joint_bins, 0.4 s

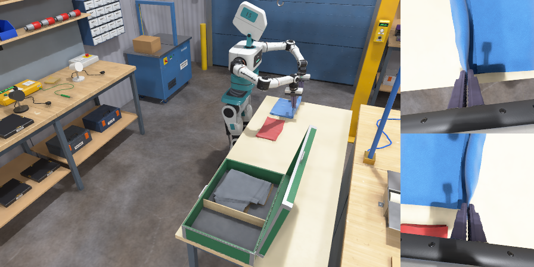R joints 85 33 -95 95 -97 73 -28, 506 -104 105, 12 14 -98, 99 0 12, 4. L joints 90 39 -101 97 -93 69 -31, 507 142 107, 12 -14 -98, -99 0 -12, 5. Torso joints 398. Base. Camera 842 -2290 1319, -40 72 -57, 89 46 -4

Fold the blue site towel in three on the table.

129 137 126 157 117 129 150 0 130 139 126 158 116 127 149 8 128 128 128 128
